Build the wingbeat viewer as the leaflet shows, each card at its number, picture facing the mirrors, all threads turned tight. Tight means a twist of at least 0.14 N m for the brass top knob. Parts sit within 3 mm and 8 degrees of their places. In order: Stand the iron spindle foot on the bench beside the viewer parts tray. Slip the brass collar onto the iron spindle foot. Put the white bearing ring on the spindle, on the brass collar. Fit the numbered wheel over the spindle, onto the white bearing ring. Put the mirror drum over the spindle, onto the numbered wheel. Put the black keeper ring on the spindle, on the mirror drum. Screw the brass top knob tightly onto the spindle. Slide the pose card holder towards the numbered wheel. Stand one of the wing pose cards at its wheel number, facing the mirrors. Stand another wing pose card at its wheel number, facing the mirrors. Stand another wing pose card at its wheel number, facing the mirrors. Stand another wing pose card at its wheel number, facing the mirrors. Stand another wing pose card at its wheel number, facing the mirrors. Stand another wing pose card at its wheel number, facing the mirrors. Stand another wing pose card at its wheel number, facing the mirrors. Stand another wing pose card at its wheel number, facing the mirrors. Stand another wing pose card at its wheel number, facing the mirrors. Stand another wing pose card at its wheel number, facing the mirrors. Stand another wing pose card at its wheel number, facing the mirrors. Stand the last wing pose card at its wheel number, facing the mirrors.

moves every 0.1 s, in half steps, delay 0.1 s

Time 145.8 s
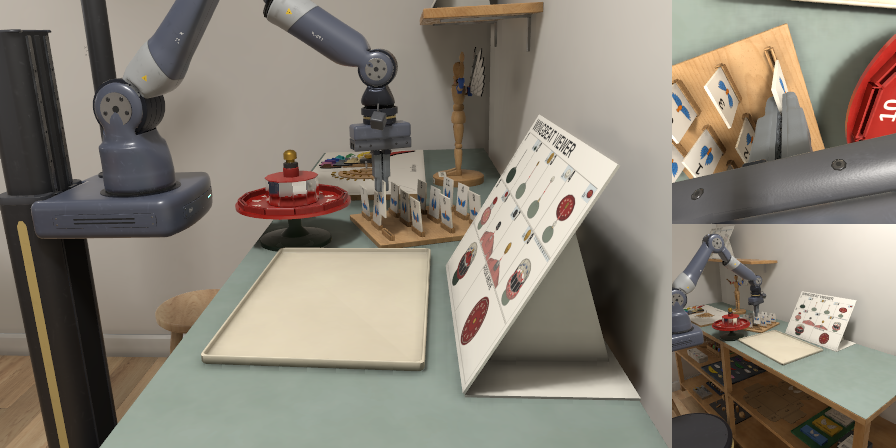C517 R519571558500600500401500483002e453459567

R439440518500532500500
R441444517500534500500
R443458516501532502500
R451478514501526502500
R470502508500516500500
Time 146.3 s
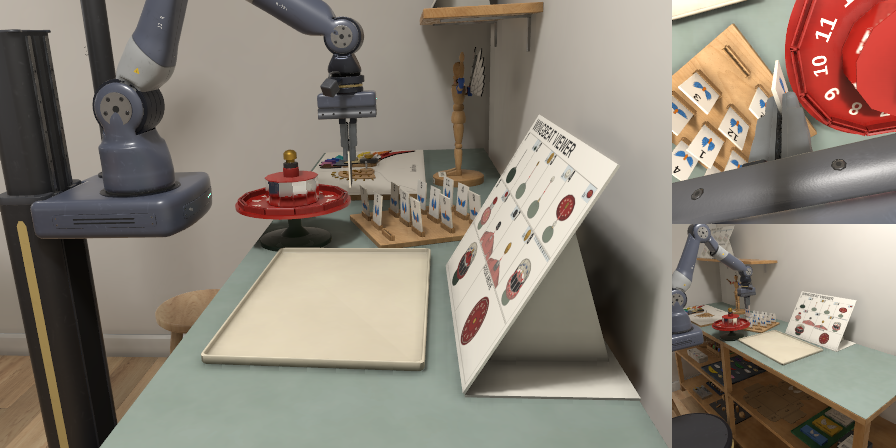C517 R503559563500600500401500512002e437448571

R488522502500508500500
R497522499
hold
hold
hold
R497500499
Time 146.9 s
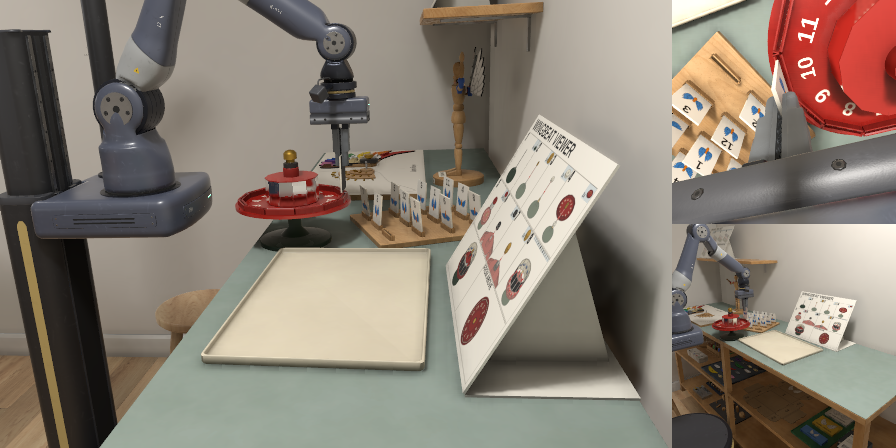C517 R502562563500600500401500515002e438448571

R497506499
R497510499
R497510499
R497510499
R499510498
